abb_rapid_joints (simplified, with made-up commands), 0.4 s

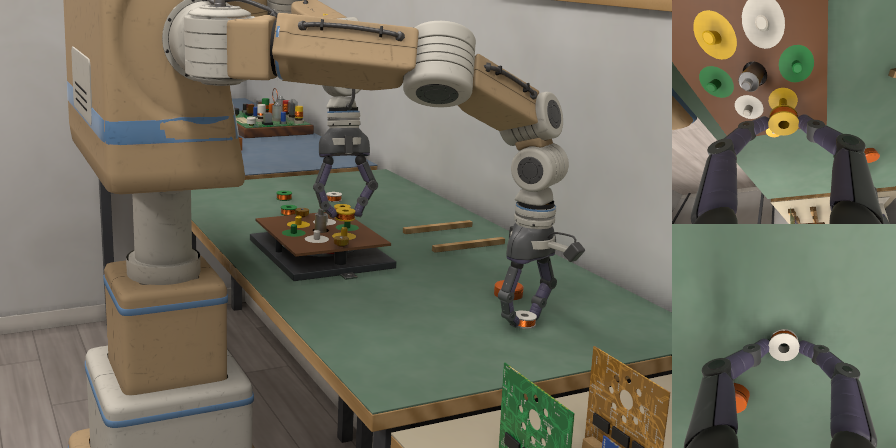R joints 91 32 -126 57 -59 19 -75, 474 -405 17, 0 0 -100, -97 -26 0, 29, tips 0 -23 145, 0 23 146. L joints 96 -8 -103 86 -66 6 -5, 329 -44 99, -3 -20 -98, 98 -18 0, 30, tips 0 23 146, 0 -23 146. Torso joints 558. Base. Camera -310 -1436 543, 39 87 -30, 92 -40 3
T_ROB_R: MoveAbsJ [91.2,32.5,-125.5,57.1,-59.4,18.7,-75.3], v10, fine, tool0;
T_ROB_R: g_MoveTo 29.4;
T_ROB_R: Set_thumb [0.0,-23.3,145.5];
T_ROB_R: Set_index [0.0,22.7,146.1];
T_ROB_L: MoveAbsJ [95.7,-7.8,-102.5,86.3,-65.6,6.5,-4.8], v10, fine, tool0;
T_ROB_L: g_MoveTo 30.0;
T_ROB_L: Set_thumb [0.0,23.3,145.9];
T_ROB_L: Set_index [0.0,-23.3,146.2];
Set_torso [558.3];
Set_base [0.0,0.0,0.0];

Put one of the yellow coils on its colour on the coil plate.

T_ROB_R: g_MoveTo 14.8;
T_ROB_R: Set_thumb [0.0,-9.5,140.7];
T_ROB_R: Set_index [0.0,4.4,139.0];
T_ROB_L: MoveAbsJ [94.9,-7.7,-103.1,86.2,-65.1,5.8,-5.1], v10, fine, tool0;
T_ROB_L: g_MoveTo 15.0;
T_ROB_L: Set_thumb [0.0,10.1,141.9];
T_ROB_L: Set_index [0.0,-4.3,140.0];
Set_base [0.0,0.2,0.0];
